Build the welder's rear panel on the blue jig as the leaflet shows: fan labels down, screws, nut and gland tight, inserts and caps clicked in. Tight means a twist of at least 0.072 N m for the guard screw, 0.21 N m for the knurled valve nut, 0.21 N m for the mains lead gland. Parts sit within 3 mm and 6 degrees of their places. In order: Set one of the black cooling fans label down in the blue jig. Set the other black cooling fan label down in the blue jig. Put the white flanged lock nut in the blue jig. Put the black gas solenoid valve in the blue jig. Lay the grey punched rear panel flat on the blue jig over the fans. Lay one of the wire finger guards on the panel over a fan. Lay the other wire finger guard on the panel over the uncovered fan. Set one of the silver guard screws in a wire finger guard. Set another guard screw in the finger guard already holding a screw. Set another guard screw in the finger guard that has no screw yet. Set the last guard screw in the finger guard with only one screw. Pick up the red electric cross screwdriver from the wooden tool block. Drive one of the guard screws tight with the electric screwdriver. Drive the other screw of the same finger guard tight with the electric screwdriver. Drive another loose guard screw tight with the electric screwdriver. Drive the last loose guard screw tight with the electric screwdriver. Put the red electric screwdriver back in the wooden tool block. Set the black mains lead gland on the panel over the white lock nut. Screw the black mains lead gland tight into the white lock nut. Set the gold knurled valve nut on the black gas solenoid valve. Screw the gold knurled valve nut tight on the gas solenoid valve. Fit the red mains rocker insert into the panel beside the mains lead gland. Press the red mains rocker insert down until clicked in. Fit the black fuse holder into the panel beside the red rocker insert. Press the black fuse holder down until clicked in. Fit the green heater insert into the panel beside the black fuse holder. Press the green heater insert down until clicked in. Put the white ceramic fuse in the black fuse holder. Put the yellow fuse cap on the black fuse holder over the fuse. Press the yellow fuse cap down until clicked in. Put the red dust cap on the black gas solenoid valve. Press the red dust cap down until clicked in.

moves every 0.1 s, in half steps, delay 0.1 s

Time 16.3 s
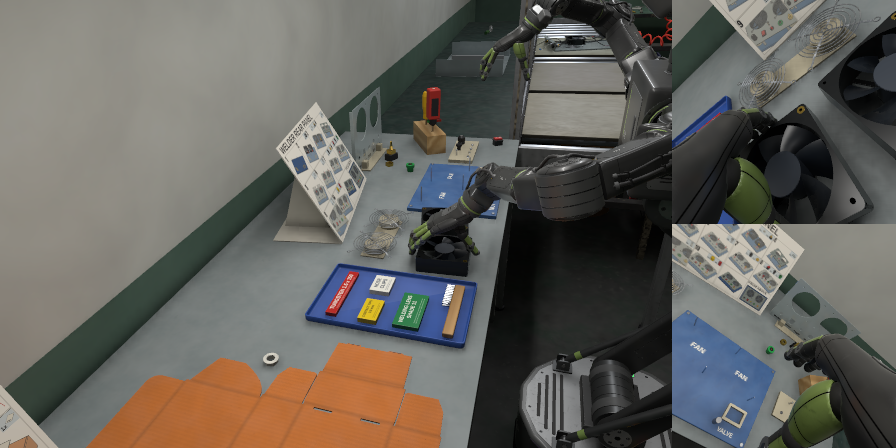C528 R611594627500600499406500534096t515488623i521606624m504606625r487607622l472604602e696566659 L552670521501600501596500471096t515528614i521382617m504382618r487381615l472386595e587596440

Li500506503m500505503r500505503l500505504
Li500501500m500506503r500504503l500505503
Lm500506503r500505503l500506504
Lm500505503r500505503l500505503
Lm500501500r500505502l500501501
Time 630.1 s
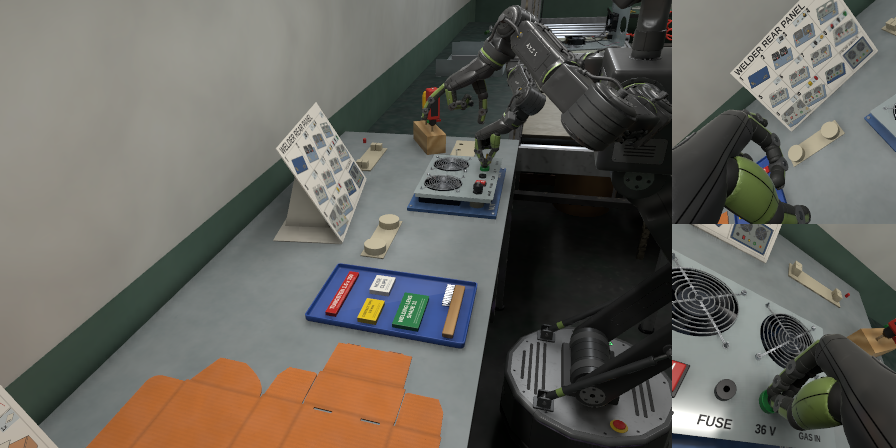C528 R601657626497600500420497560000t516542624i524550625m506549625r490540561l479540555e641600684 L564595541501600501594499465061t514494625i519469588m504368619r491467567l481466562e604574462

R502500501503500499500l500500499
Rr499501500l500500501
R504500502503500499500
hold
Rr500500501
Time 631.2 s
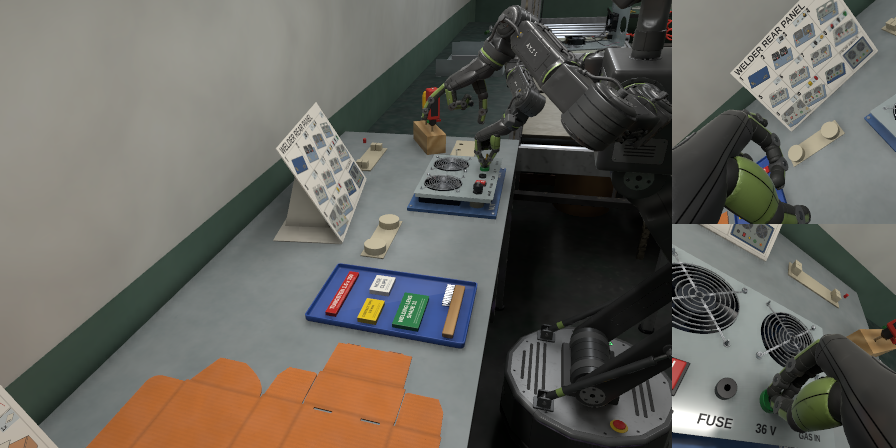C528 R601658626498600502420497560000t515542623i524550625m506549625r490541561l479540555e639600683 L564595541501600501594499465061t514494625i519469588m504368619r491467567l481466562e604574462

R502504501
Rt502518492i497490496m499491495
Rt505533482i494483492m498484490r500500499
Rt506540473i493478488m498480486r500501498l500501498
Rt506538474i493480489r500501497
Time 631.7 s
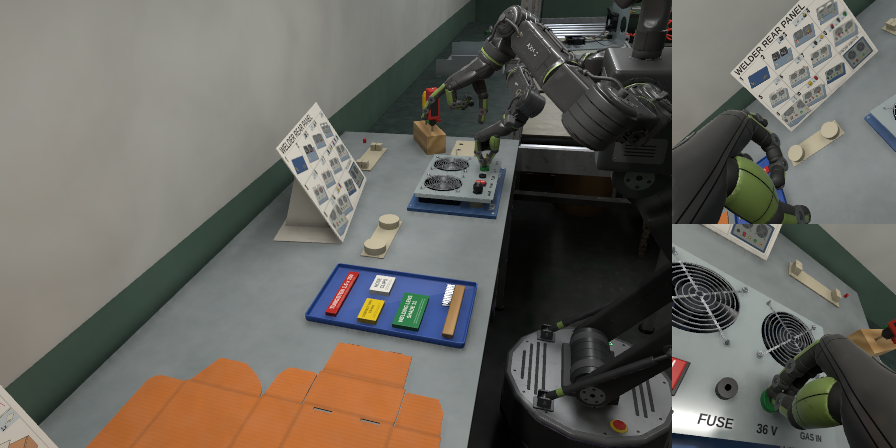C528 R600658626497600502420497560000t516546622i525548624m506548624r490541560l479540555e639600683 L564595541501600501594500465061t514494625i519469588m504368619r491467567l481466562e604574462

Rt506535476l500501498
Rm498482488r500501498l500501498
R505506502r500501498
R505510502
R505514502
R505518502t506532478i494482490m498483489r500501498l500500499
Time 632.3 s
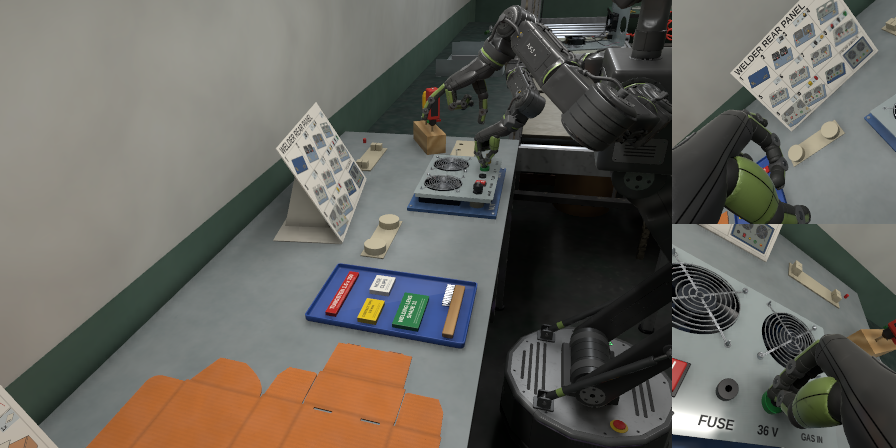C528 R600659626497600502420496560000t515548621i523548624m506547623r490543556l478542551e640601683 L564595541501600501594500465061t514494625i519469588m504368619r491467567l481466562e604574462

R506520501t504525484i496486493m498487492l500501498
R506522501t502518489i498491496m499491495r499501498
R506524501t501510494i500495499m498495498r499501498l500501498
R506526501t499503498i501500501m497500501r499501498
Rt498495500i501506502m498504502
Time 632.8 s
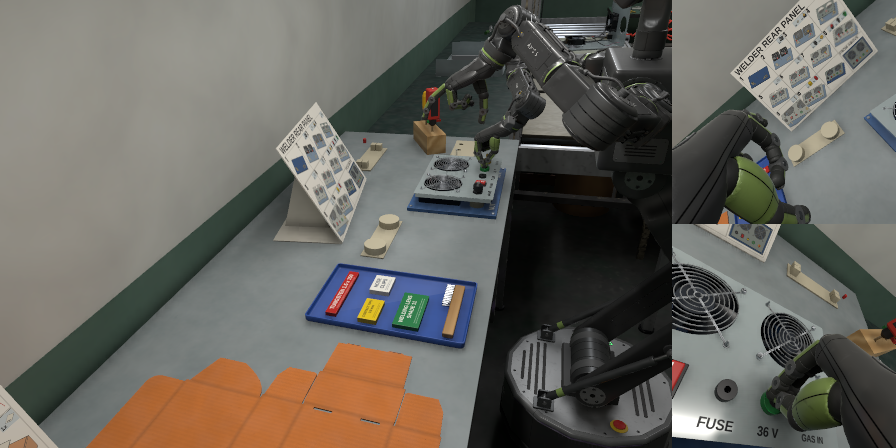C528 R600659627496600503420495560000t515546621i525545624m506547623r490544554l478543549e640601683 L565595541501600501594500465061t514494625i519469588m504368619r491467567l481466562e603574462

Rm500505503r500499502l501499502
R506524501t501511495i500499500m500497499r500499504l501498504
R506518501t504528486i496491495m499489494r500499505
R506512501t507537476i495486491m499484489r500500502
R507506499t506535477r500500499l501500500
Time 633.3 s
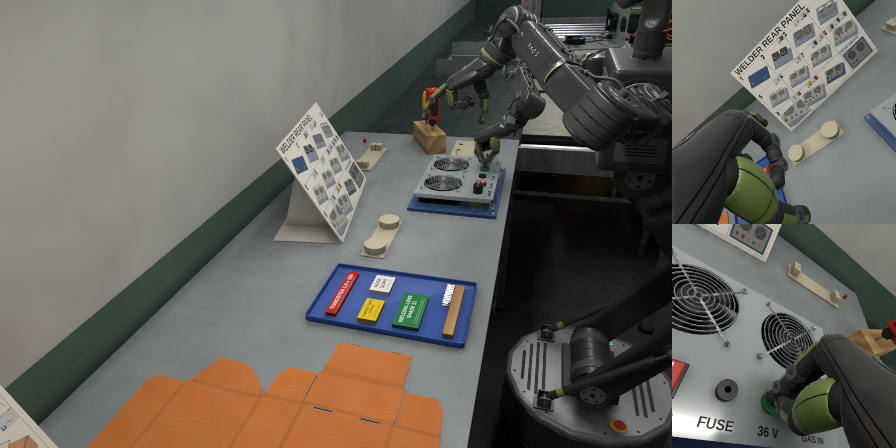C528 R600659627496600503420495560000t514546621i524545624m505547624r490543557l478542552e640601683 L565595541501600501594500465061t514494625i519469588m504368619r491467567l481466562e604574462

R507502499i494484491
Ri495482490l500500499
Rr500501499
Rt506535478i494481489m497483489
Rt505532479i496483491m497485490r500501499l500501499
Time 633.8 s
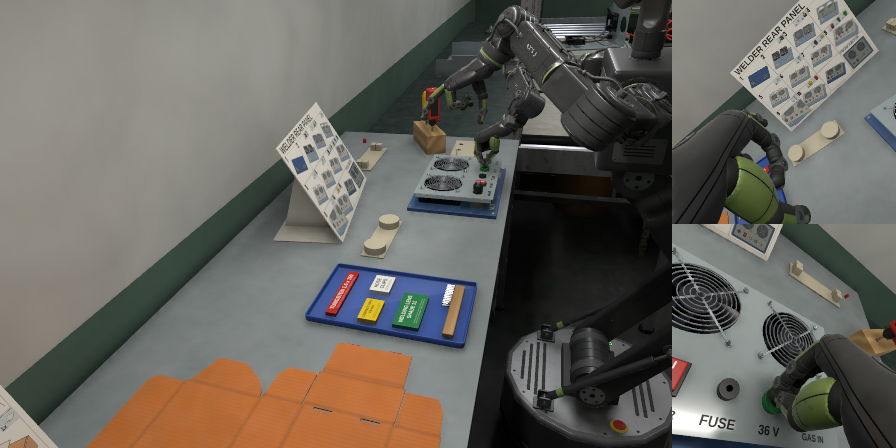C528 R600659626497600502420496560000t515547621i523547624m506547623r490543556l478541551e639601683 L564595541501600501594499465061t514494625i519469588m504368619r491467567l481466562e604574462

Rt503525485i497487494m497488493r500501498l500501498
Rt501517489i498491496m498493496r500501498
Rt501512492i501493497m497497499
R503504503t500504497i504503501m497496495
Rt498477505i501530505m500492484r500499501l500500501
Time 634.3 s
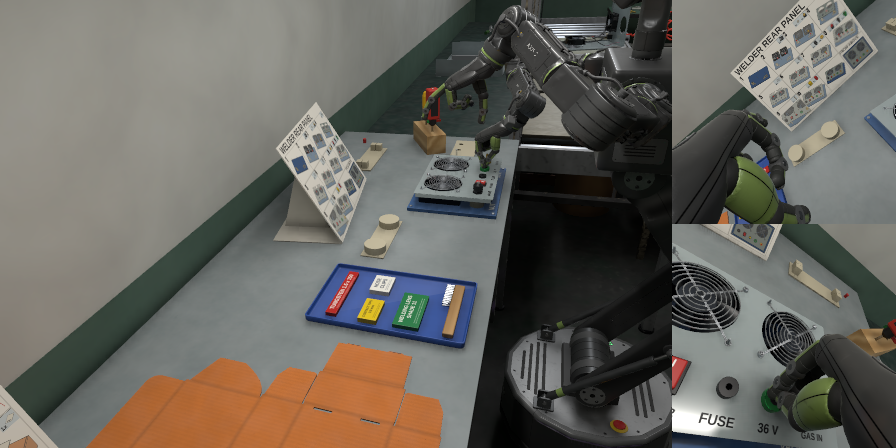C528 R601659626497600502420496560000t514550619i525547624m502547623r490544554l477542550e640601683 L564595541501600501594500465061t514494625i519469588m504368619r491467567l481466562e604574462

Rt494451506i497552503m501492468r500497506
Rt496439503i497551501m501499458r500497508l502497505
Rt497457499i494538495m500506469r500498506l501498506
Rt503480497i495516495m501504488l501498508
Rt503492498i496507497m500502496r500500502
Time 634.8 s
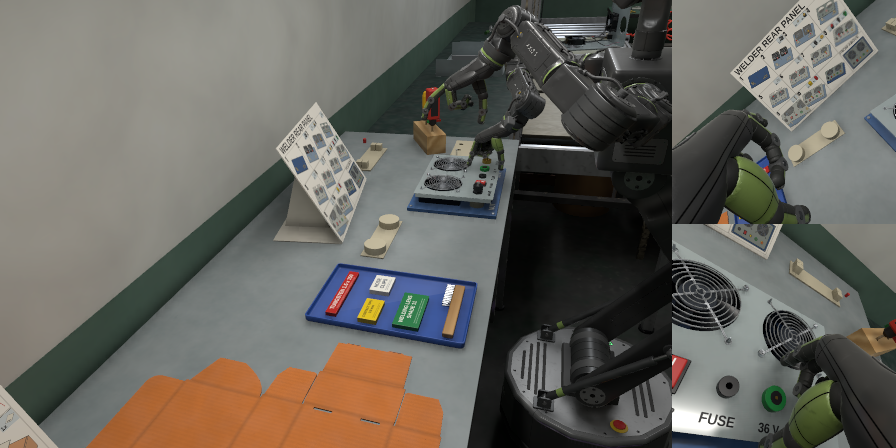C528 R601659626498600502420497560061t510495624i521600626m504543580r490541562l478540554e640601683 L564595541501600501594499465061t514494625i519469588m504368619r491467567l481466562e604574462

Rt502496499i497504498m501500498r500500502l501499503
Rt501498500i498503499r500500502
R501492503t501517502i499492501r500500503
R498478508t501519502i499489501
R491470524t501516501i499487501m501499499
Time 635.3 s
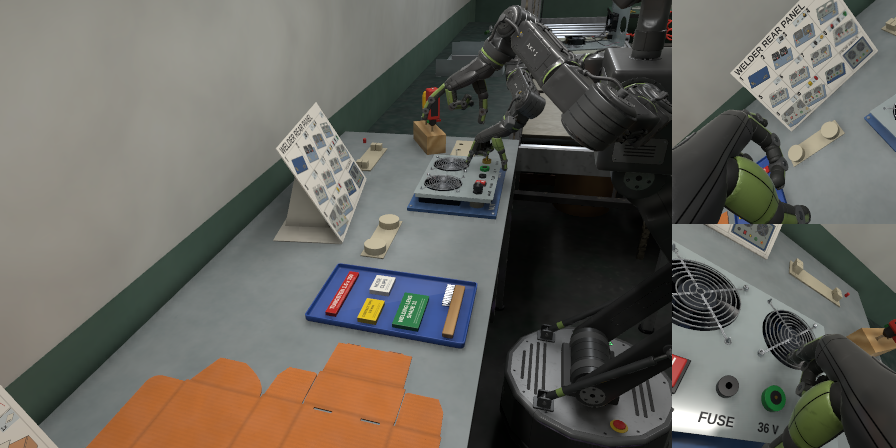C528 R601659626498600502420497560067t514491623i516602625m505545575r490540565l479539559e640601683 L564595541501600501594500465061t514494625i519469588m504368619r491467567l481466562e604574462

R477470551t501513500i499489499e539468531
R466478575t500513500i499490499
R459488589t500513500i499490499
R459496594t500510500i500487500
R463496595501500503500t500509500i500488500
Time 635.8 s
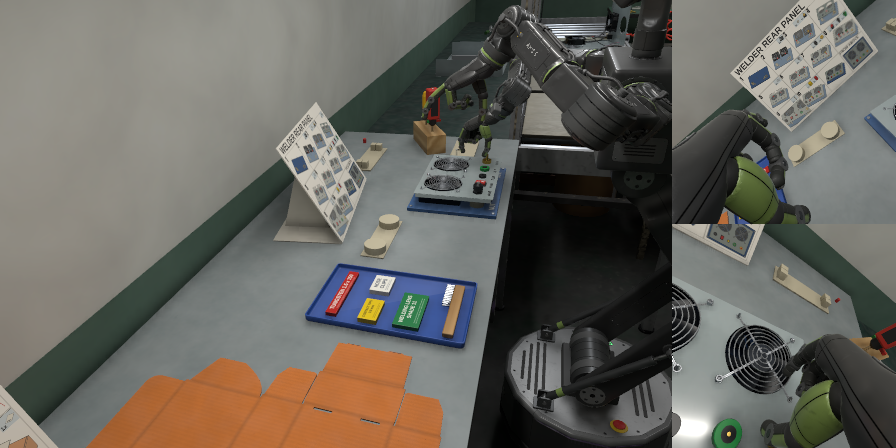C528 R594653641498600502420497560032t515516624i515582625m506544574r490540566l479539559e651595692 L564595541501600501594500465061t514494625i519469588m504368619r491467567l481466562e604574462

R471496597t500508500i500488500
R483498600t500508500i500489500e563494526
R500498601501500503500t501505499i501493499m500500499r500500499e568494524
R519498599t500499500i500499500m500500501r500499500e576498522
R529504595t501506498i501493498m500500499r500500499e578502518
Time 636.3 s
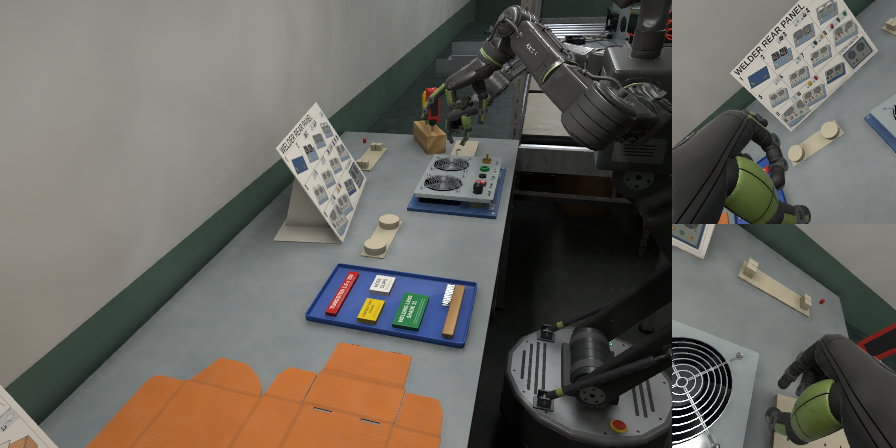C528 R587653668497600502420497560011t515528624i515565625m506544574r490540566l479539559e668594699 L564595541501600501594499465061t514494625i519469588m504368619r491467567l481466562e604574462

R532518583502500501500t502523492i503477492m500500498r500500498l500501498e569506512
R527530561t500501500i500500501m499500500r500500501l500500501e549510507
R515534533t501511497i502491497m500500499r500500499l500500499e525510503
R506530511t499490504i498511504m500500502r500500501l500500501
R502514501
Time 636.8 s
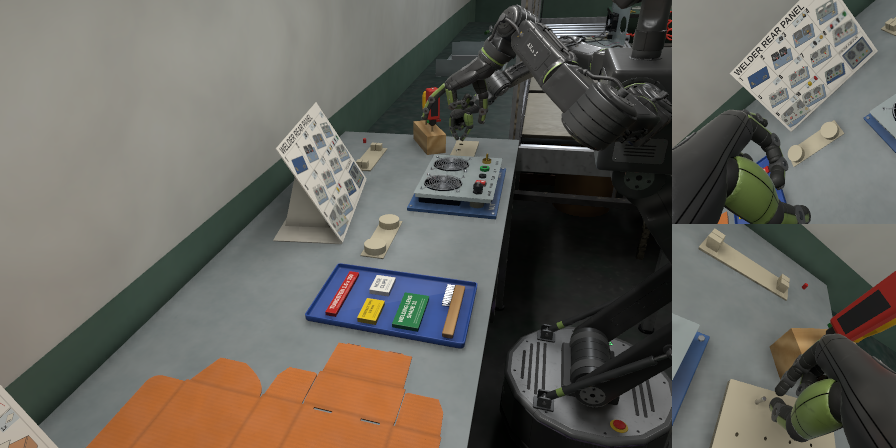C528 R594659687497600503420496559000t516537622i517556623m506544573r490540566l479539559e683596702 L565595541501600500594499465061t514494625i519469588m504368619r491467567l481466562e604574462

Rt499491503m500500501
hold
hold
R497514503499502502500
R490530507
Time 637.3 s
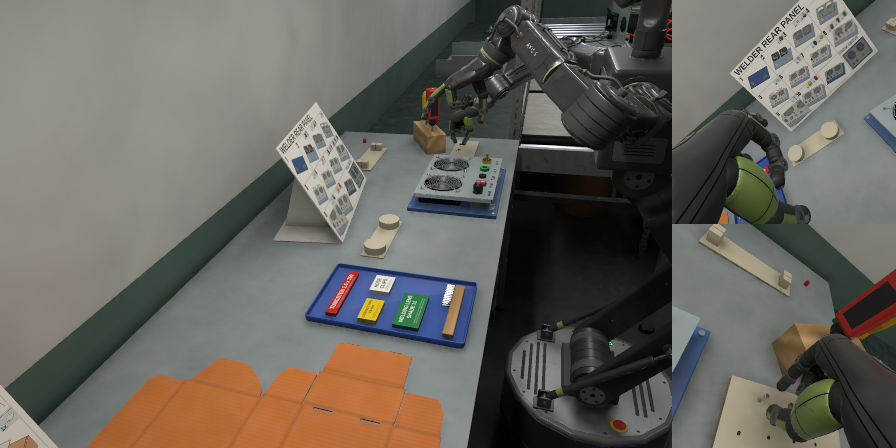C528 R594661687497600503420496560008t515530624i515563626m506544574r490540566l478539559e683596702 L564595541501600501594499465061t514494625i519469588m504368619r491467567l481466562e604574462

R491536505
R497532501
R501520498
hold
hold
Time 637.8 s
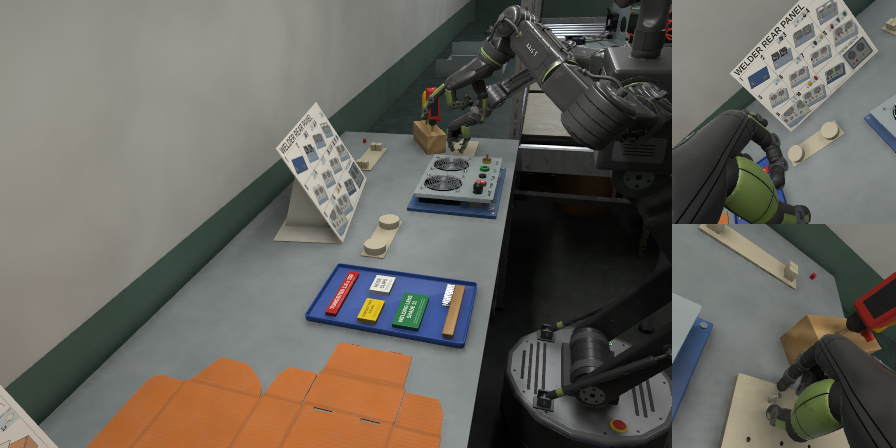C528 R593669688497600503420495560008t515530625i515563626m506544574r490540566l478539559e681599702 L564595541501600501594499465061t514494625i519469588m504368619r491467567l481466562e604574462

hold
Rt500506500i501494500
hold
Rt500506500i501494500
Rt500505500i500494500
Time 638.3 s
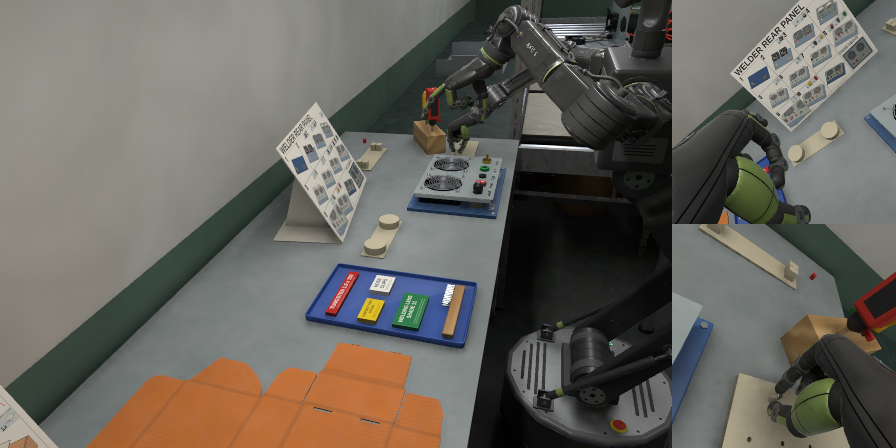C528 R592669688496600503420495560001t515535625i516558626m506544574r490540566l478539559e681599702 L564595541501600501594499465061t514494625i519469588m504368619r491467567l481466562e604574462

Rt500505500i500494500
Rt500503500
Rt500504498i501494497
Rt501509496i502491496m500500497r500500497l501500498
Rt502512495i502491496
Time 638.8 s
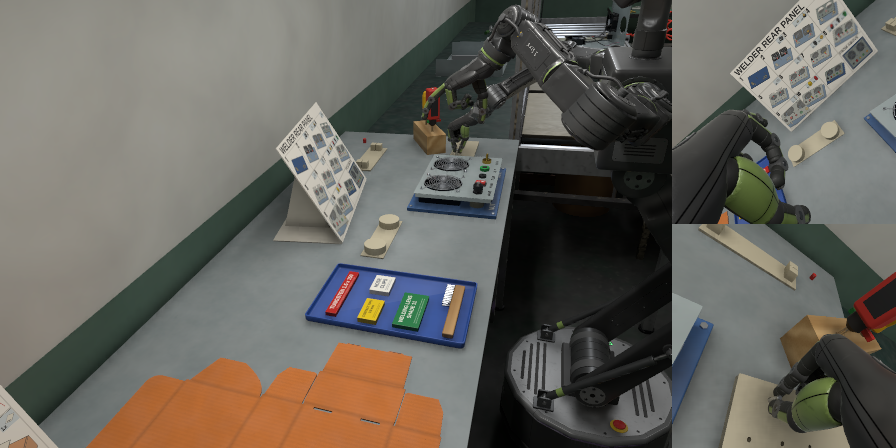C528 R592669688496600503420495560000t515536625i516553626m506544574r490540566l478539559e681599702 L564595541501600501594499465061t514494625i519469588m504368619r491467567l481466562e604574462

Rt502514495i501493497m500500497r500500497l501500497
Rt502512496i501494497m500500497r500500497
Ri501494497m500500497r500500497l500500498
Ri501494497m500500497r500500497l500500498
R503496499
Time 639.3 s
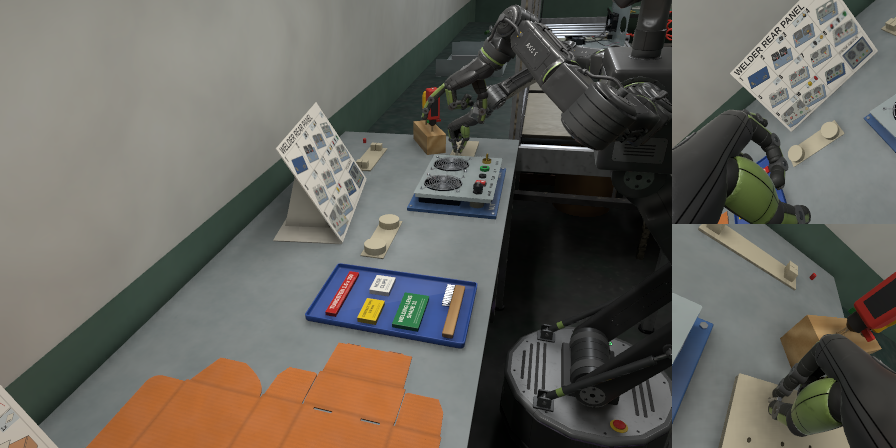C528 R592669688496600503420495560000t515536625i517551625m506544569r490540561l479539555e681599702 L564595541501600501594499465061t514494625i519469588m504368619r491467567l481466562e604574462

R503492499i501495497m500500497r500501497l500501498
R501486498
R501484498t502513496i501495497m500500497l500501498
R503482499i501495497m500500497r499501498l500501498
R503472499
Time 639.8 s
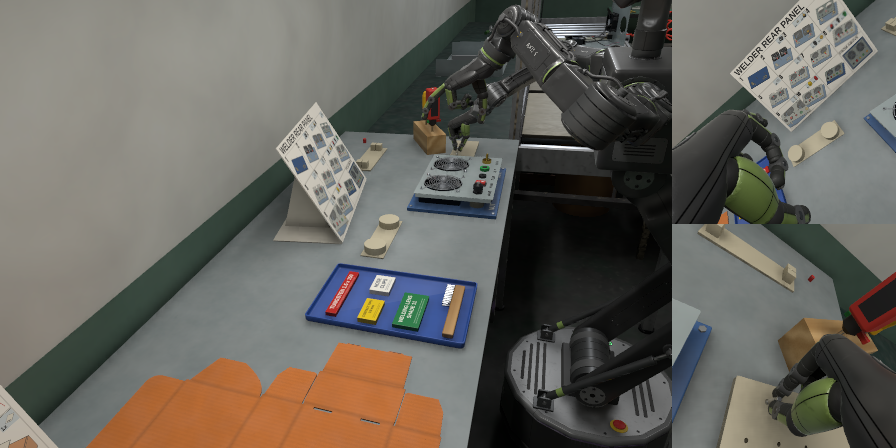C528 R592667688496600503420495560000t515536625i517551625m506544565r490541558l478541552e681599702 L564595541501600501594499465061t514494625i519469588m504368619r491467567l481466562e604574462

R501458498
R502436496t503513496i501495497m500501499r500502499l500501499
R501418487500498500500e507472503
R505422460500496500500e496472498
R505440432500492500500e479478497
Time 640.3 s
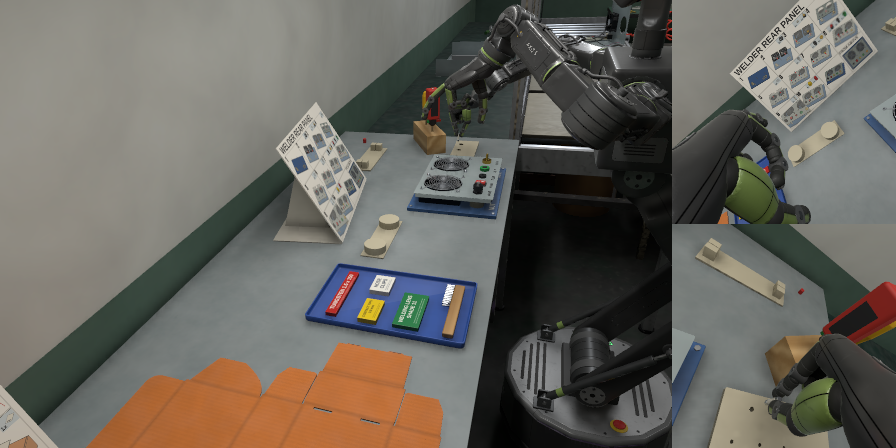C528 R593651686496600503420495560000t515536625i517551626m506545562r490543556l478542551e683595702 L564595541501600501594500465061t514494625i519469588m504368619r491467567l481466562e604574462

R506466410501490498500e461484493
R506484401501490498500
R508496396500490500500
R507496398500490500500
R507500398498490499500
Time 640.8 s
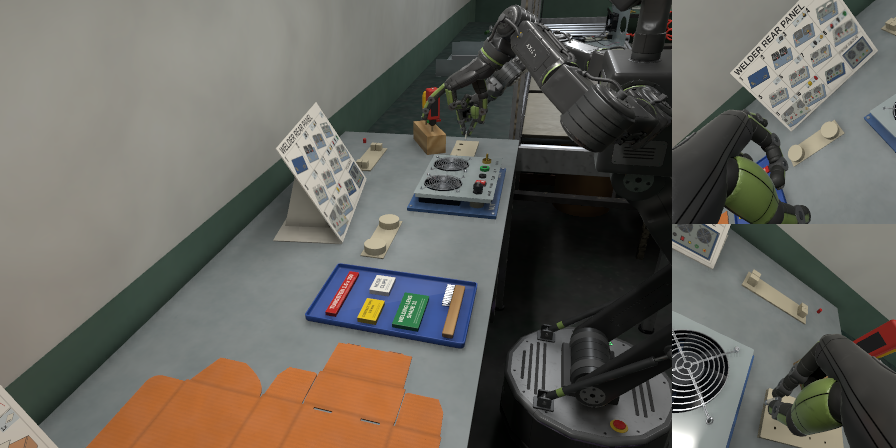C528 R593645661496600503415495552000t515536625i517551626m506545562r490543556l478542551e673591701 L564595541501600501594499465061t514494625i519469588m504368619r491467567l481466562e603575462

R508500396498488499500
R507500398500488500500
R508498396500490500500e412494457
R508498396500490500500e411494450
R507502402500490500500e417498447
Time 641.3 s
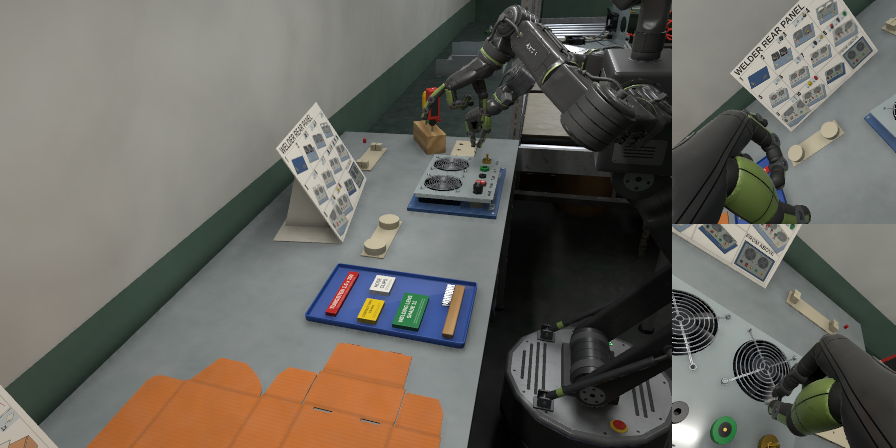C528 R595645633496600502410495544000t515536625i517551626m506545562r490543556l478542551e652590692 L564595541501600501594500465061t514494625i519469588m504368619r491467567l481466562e603575462

R507512408498490499500t504513496
R506518424498492499500
R505526452500494500500
R505528480
R504518495
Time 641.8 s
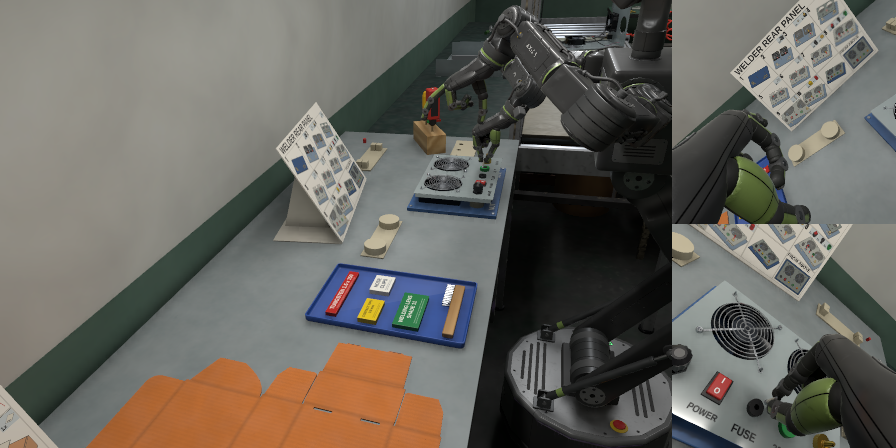C528 R595650614496600503407495537000t517536625i517551626m506545562r490543556l478542551e634593678 L564595541501600501594499465061t514494625i519469588m504368619r491467567l481466562e604574462

hold
hold
hold
R499502502497500492500
R497504503496500485500
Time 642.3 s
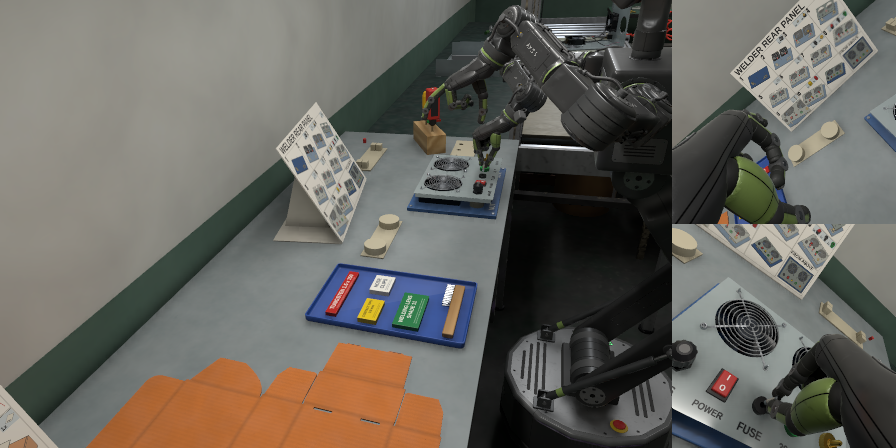C528 R595652613496600502407496537000t517536625i517551626m506545562r490543556l478542551e633595678 L564595541501600501594500465061t514494625i519469588m504368619r491467567l481466562e604574462

R498506505495500482500
R498504505494500484500
R498504505494500484500e504494506
R496504505494500484500
R496504505494500484500
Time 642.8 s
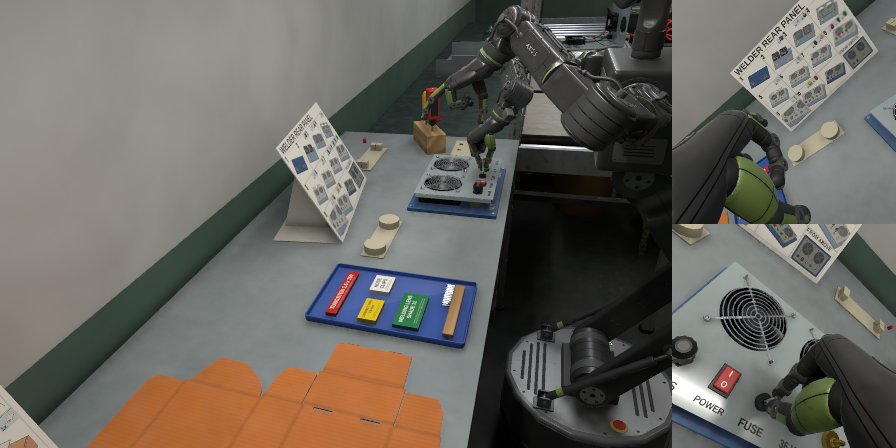C528 R595654614512599497408512537000t517536625i517551626m506545562r490543556l478542551e634595679 L564595541501600501594499465061t514494625i519469588m504368619r491467567l481466562e604574462

R498504504494500484500
R501502503
R502500501
Rt501513496i500496498
hold
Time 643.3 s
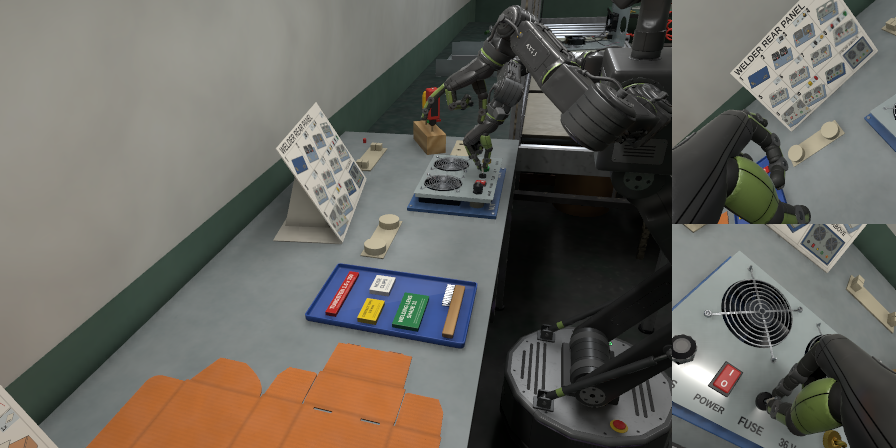C528 R594655614521598494409522536000t517536625i517551626m506545562r490543556l478542551e635595679 L564595541501600501594499465061t514494625i519469588m504368619r491467567l481466562e604574462

hold
R502502501
R502504501
hold
R501502503
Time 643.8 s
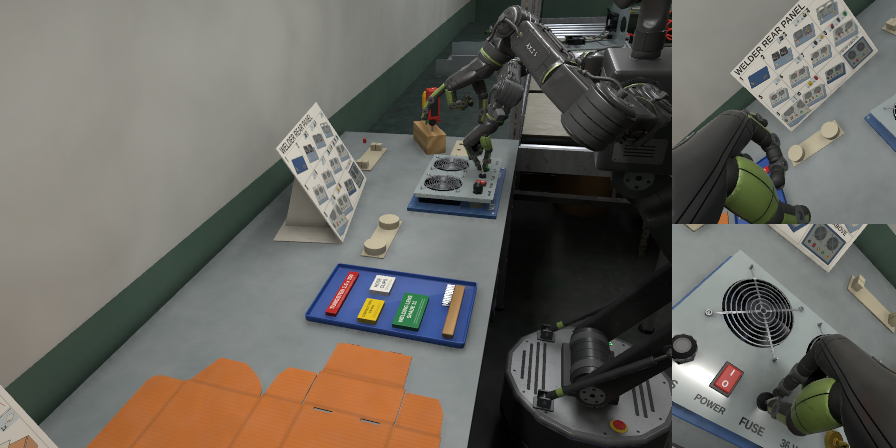C528 R594655614521598494409521536000t516536625i517552626m506545562r490543556l478542551e635595679 L564595541501600501594499465061t514494625i519469588m504368619r491467567l481466562e604574462

hold
R501500503
hold
R501500503501500503500
R504498502502500505500
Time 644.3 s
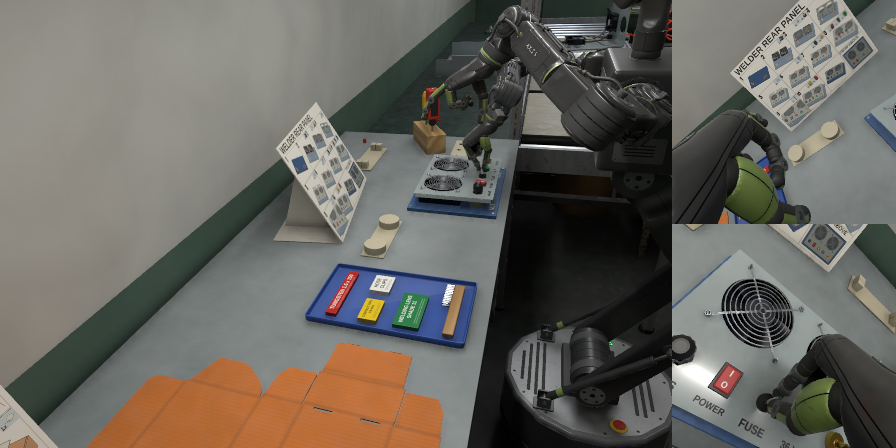C528 R594656614520598494409521536000t516536625i517552626m506545562r490543556l478542551e635596679 L564595541501600501594499465061t514494625i519469588m504368619r491467567l481466562e604574462

R506498501503500508500
R507498499502500510500
R505498498503500508500
R504498500
hold
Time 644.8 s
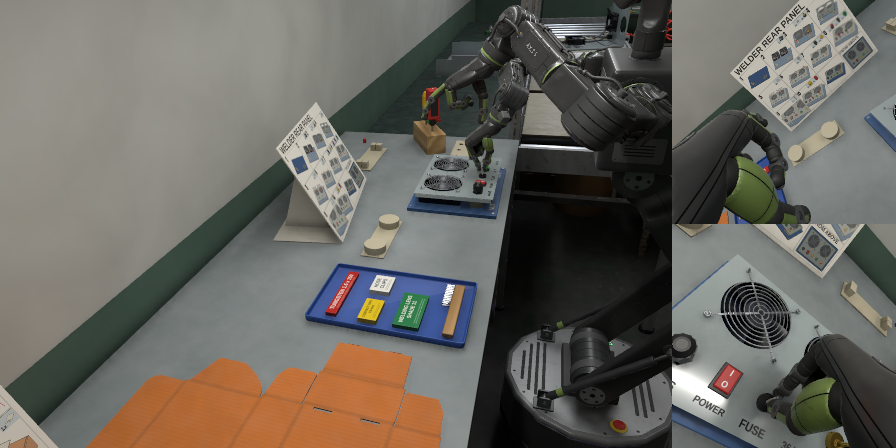C528 R594656614514599496408514537000t516536625i517552626m506545562r490543556l478542551e635596679 L564595541501600501594499465061t514494625i519469588m504368619r491467567l481466562e604574462

hold
hold
hold
R503498503
hold
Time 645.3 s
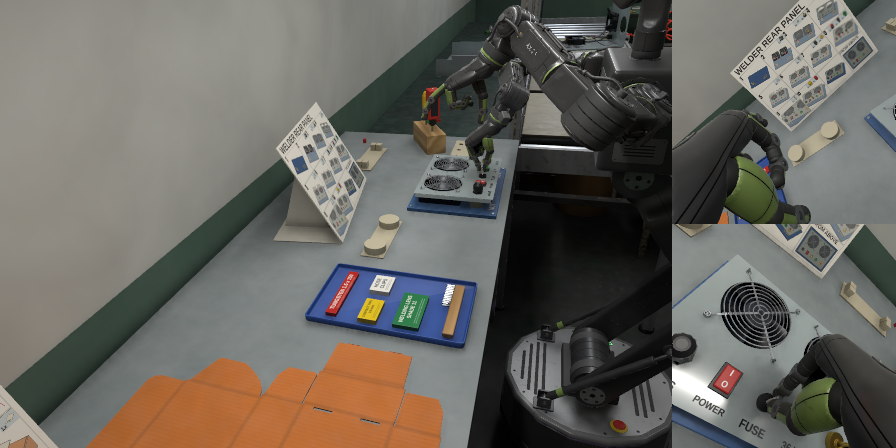C528 R594656614514599497408514537000t516536625i517552626m506545562r490543556l478542551e634596679 L564595541501600501594499465061t514494625i519469588m504368619r491467567l481466562e604574462

hold
hold
hold
hold
R504500500501500507500
R507500499505500513500
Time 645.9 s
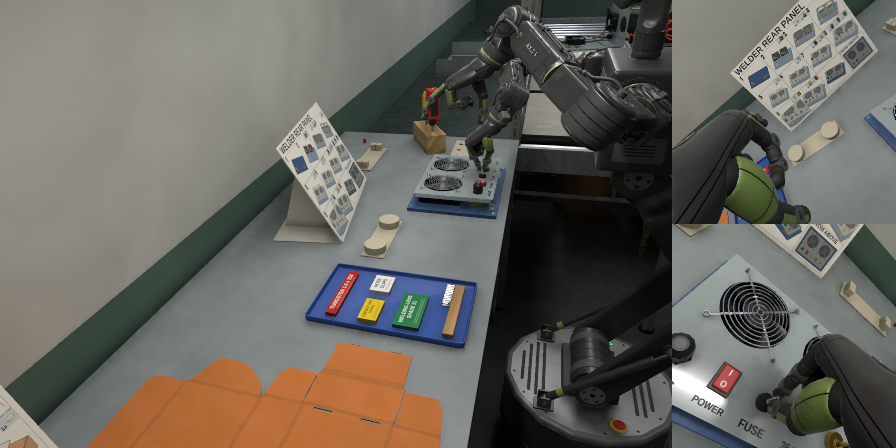C528 R594656615513599497408514537000t516536625i517552626m506545562r490543556l478542551e635596679 L564595541501600501594499465061t514494625i519469588m504368619r491467567l481466562e604574462

R509502500507500514500
R507500499505500513500
R506500501
R504500500501500503500
hold
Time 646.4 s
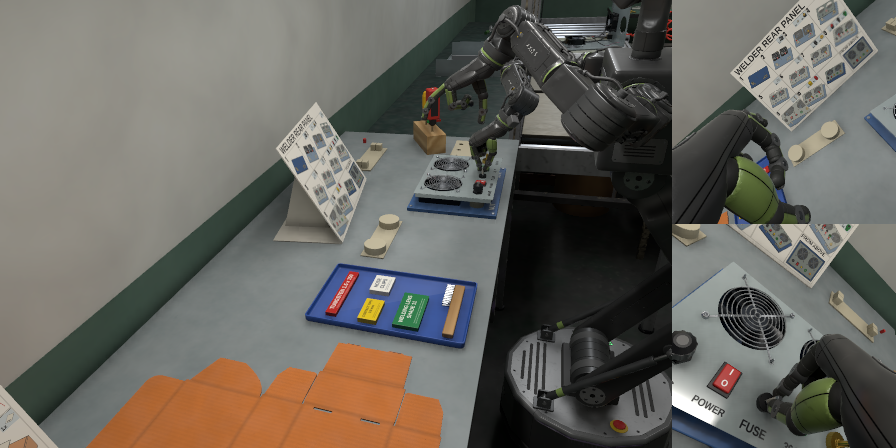C528 R595657614504600501407503537000t516536625i517552626m506545562r490543556l478542551e634597678 L564595541501600501594499465061t514494625i519469588m504368619r491467567l481466562e604574462

hold
hold
hold
hold
R502502501
R502508501
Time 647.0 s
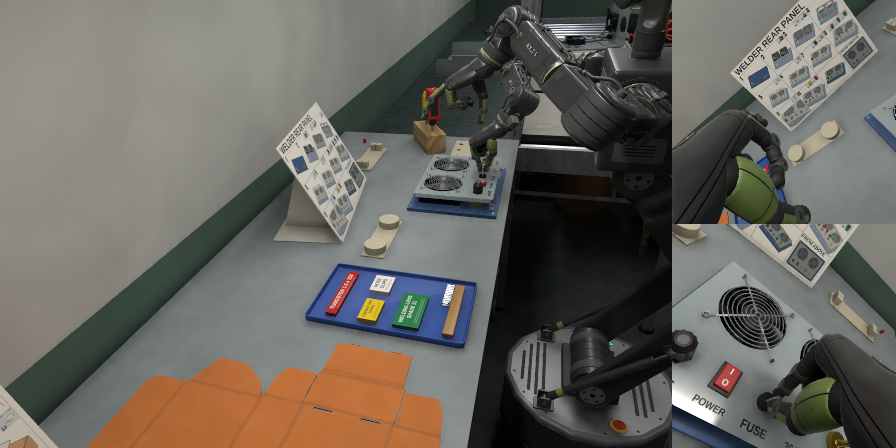C528 R595657614503600501407503537000t516536625i517552626m506545562r490543556l478542551e634597678 L564595541501600501594499465061t514494625i519469588m504368619r491467567l481466562e604574462

R504510502t501513496i501495498
R504508502499500502500
hold
hold
hold
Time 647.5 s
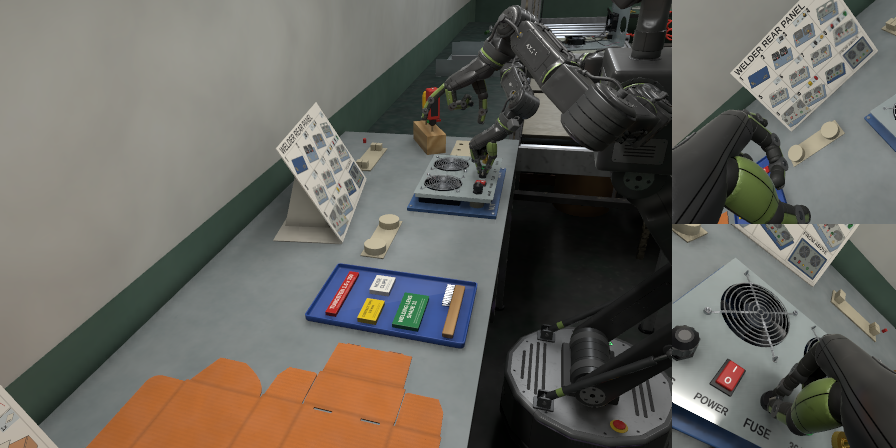C528 R595659614503600501407502537000t516536625i517552626m506545562r490543556l478542551e634599678 L564595541501600501594499465061t514494625i519469588m504368619r491467567l481466562e604574462

R501500503
Rt501510497i501496499
Rt500503499i500499500
R502498501t500499500i500501500
Rt500497500i499503501
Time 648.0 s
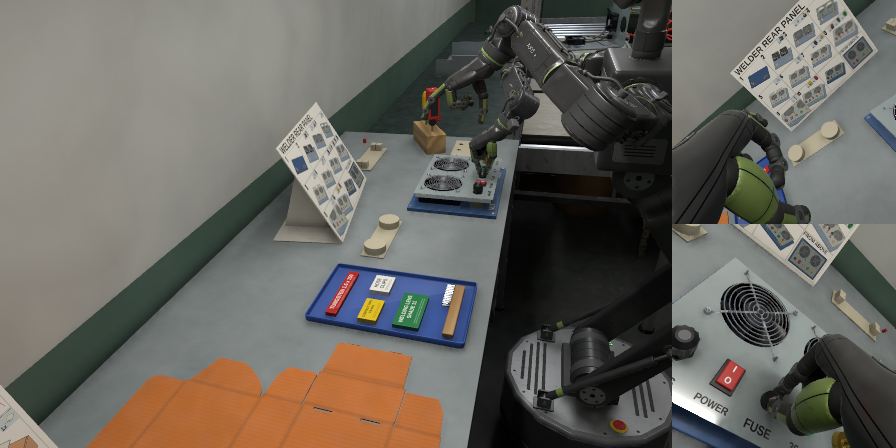C528 R595659614503600501407502537000t516536625i517553626m506545562r490543556l478542551e634599678 L564595541501600501594500465061t514494625i519469588m504368619r491467567l481466562e604574462

Rt500495500i499505501
Rt500494500i498512500m500499505r500498504l501498503
Ri499512498m500499506r500499504l501497505
Rt500501500i499511497m500499509r500498507l500499503
Rt500504499i500503499r500500504l500499505
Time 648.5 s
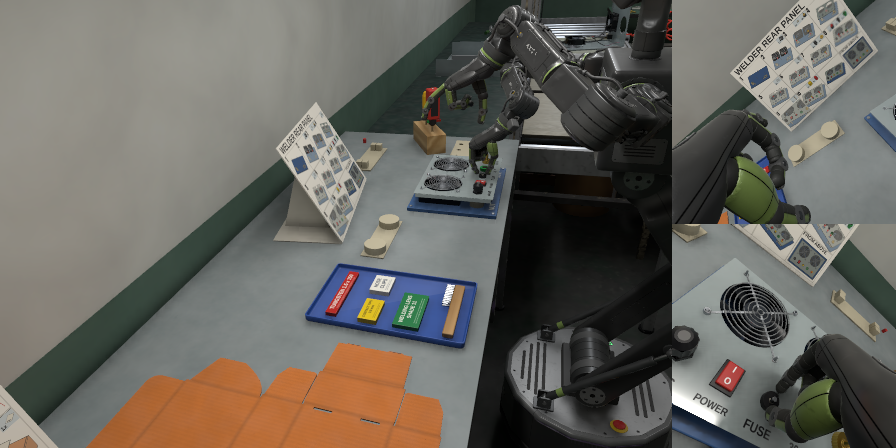C528 R595659614503600501407502537009t515529625i516562625m506544568r490542559l479540554e634599678 L564595541501600501594499465061t514494625i519469588m504368619r491467567l481466562e604574462

Ri500498501m500500505r500500503
Ri500496502r500500502l501499504
Rr500500502
Ri500498500
Rr500499501
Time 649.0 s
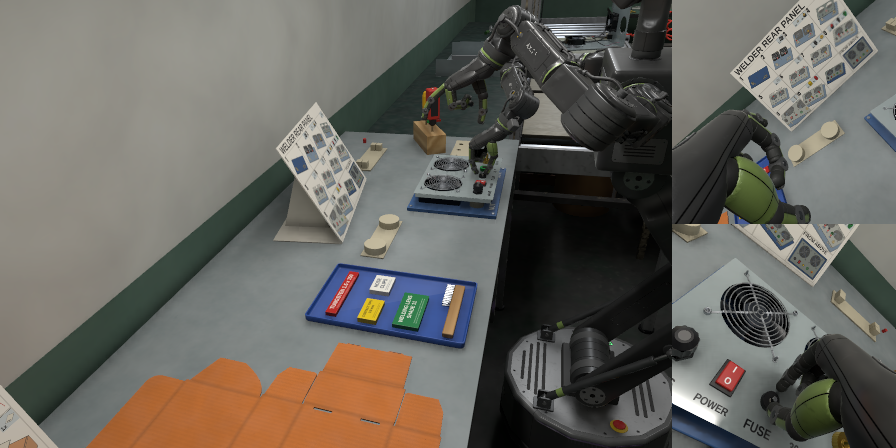C528 R595659614503600501407502537005t516533624i516561626m506543574r490541564l479539559e634599678 L564595541501600501594499465061t514494625i519469588m504368619r491467567l481466562e604574462

Rr500499501
hold
R504496502r500500501e500494500
R504488502e500488500
R502478501e499480502
R501474503e500480500
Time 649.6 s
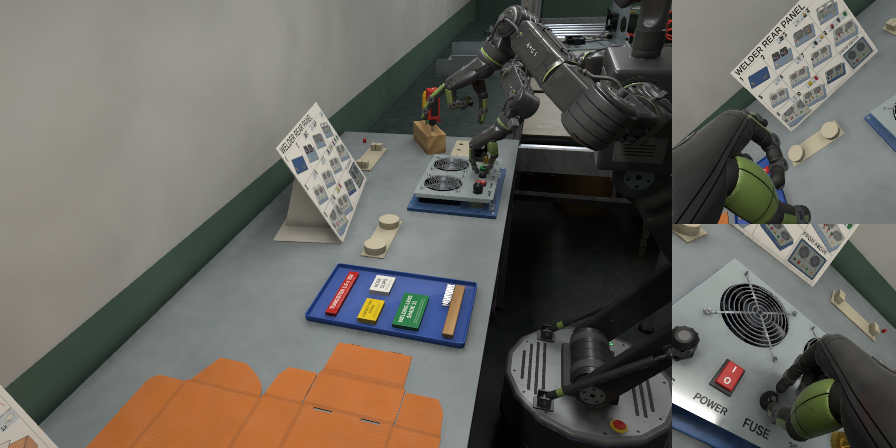C528 R595658614503600501407502537004t516533624i516560626m506543574r490540566l479539559e634597678 L564595541501600501594500465061t514494625i519469588m504368619r491467567l481466562e604574462

R504476502e500486500
R502480501e500490500
hold
hold
R504500502
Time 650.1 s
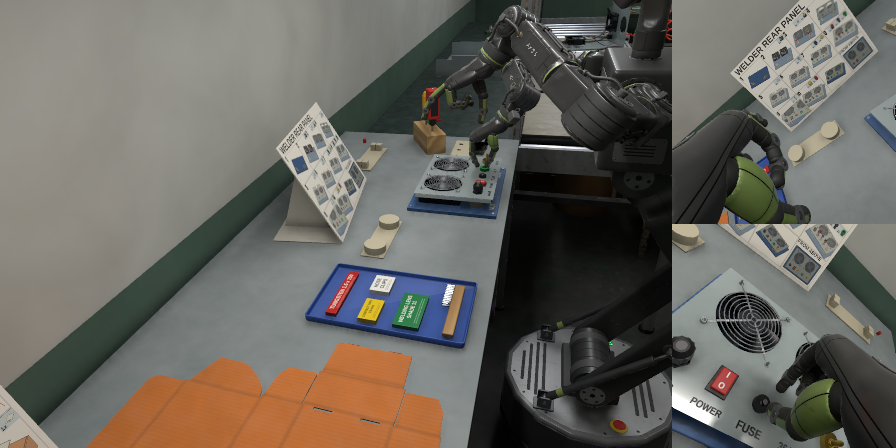C528 R595653614503600501407502537004t516533624i516560626m506543574r490540566l479539559e634594678 L564595541501600501594500465061t514494625i519469588m504368619r491467567l481466562e604574462

hold
hold
hold
hold
hold
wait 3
